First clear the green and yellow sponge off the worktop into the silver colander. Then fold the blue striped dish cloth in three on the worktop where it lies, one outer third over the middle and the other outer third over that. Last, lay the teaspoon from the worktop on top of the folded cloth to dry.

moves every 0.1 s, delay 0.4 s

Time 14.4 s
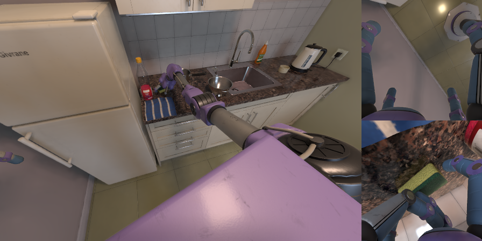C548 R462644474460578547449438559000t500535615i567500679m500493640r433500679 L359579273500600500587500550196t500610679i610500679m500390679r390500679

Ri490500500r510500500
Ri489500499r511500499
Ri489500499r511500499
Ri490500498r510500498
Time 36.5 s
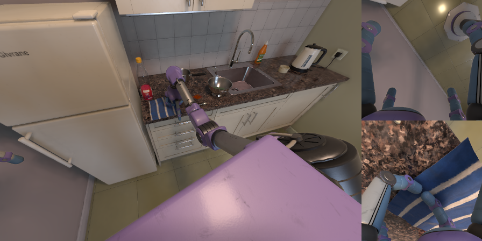C548 R489651425498600509403500475003t500488662i646500657m500511661r354500658 L359579273500600500587500550196t500610679i610500679m500390679r390500679

Rt500506495i497500502m500492494r503500502
Rt500511490i493500506m500483486r506500505
R499503499t500515486i492500506m500476479r508500506
Ri492500506r508500506
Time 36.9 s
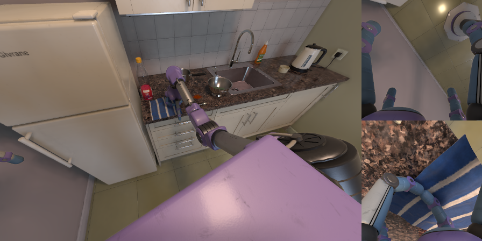C548 R489650425498600509403500475000t500492663i646500657m500508663r354500658 L359579273500600500587500550196t500610679i610500679m500390679r390500679

R499502500i492500506m500478481r508500506
Ri492500505r508500505
Ri492500505r508500505
Ri492500505r508500505
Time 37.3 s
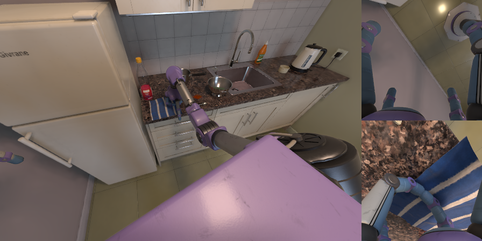C548 R489651425498600509403500475000t500494662i640500662m500507661r360500662 L359579273500600500587500550196t500610679i610500679m500390679r390500679

R499498500i492500504r508500505
R497493499i492500504r508500505
R496488499i493500504r509500504
R495485498r507500504
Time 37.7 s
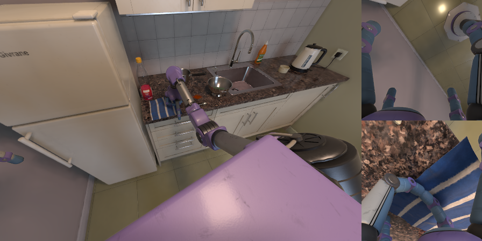C548 R489651425498600509403500475000t500494662i630500669m500507661r370500669 L359579273500600500587500550196t500610679i610500679m500390679r390500679

R496486499i495500503r505500502
R497488499
R498491499
R499495500
